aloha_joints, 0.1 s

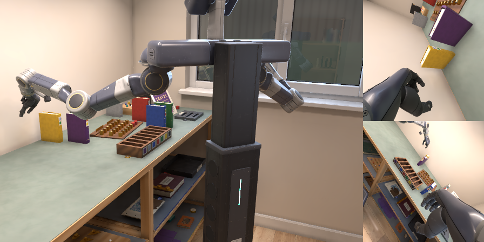R joints 80 64 -50 110 98 -98 -39, 386 -296 264, 14 0 -99, 46 88 7, 42, tips 15 18 124, 21 75 125, 4 75 125, -12 76 122, -28 78 109. L joints 58 72 -35 35 64 -62 -89, 612 644 185, 32 46 -83, -82 57 0, 26, tips 15 -19 125, 15 -75 125, 6 -44 74, -10 -40 66, -21 -39 59. Torso joints 626. Base. Camera -1051 665 590, 86 -42 -28, -44 -90 2
[1.007, 1.265, -0.614, 0.611, 1.119, -1.089, -1.552, 0.27, 0.015, -0.019, 0.125, 0.015, -0.075, 0.125, 0.006, -0.044, 0.074, -0.010, -0.040, 0.066, -0.021, -0.039, 0.059, 1.400, 1.120, -0.881, 1.924, 1.717, -1.716, -0.681, 0.44, 0.015, 0.018, 0.124, 0.021, 0.075, 0.125, 0.004, 0.075, 0.125, -0.012, 0.076, 0.122, -0.028, 0.078, 0.109, 0.626, 0.000, 0.000, 0.000]

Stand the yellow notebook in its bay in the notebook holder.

[1.010, 1.263, -0.613, 0.615, 1.121, -1.091, -1.554, 0.27, 0.015, -0.019, 0.125, 0.015, -0.075, 0.125, 0.006, -0.044, 0.074, -0.010, -0.040, 0.066, -0.021, -0.039, 0.060, 1.401, 1.121, -0.880, 1.928, 1.718, -1.716, -0.678, 0.44, 0.015, 0.018, 0.124, 0.021, 0.075, 0.125, 0.004, 0.075, 0.125, -0.012, 0.076, 0.122, -0.027, 0.078, 0.110, 0.626, 0.013, -0.009, -0.076]
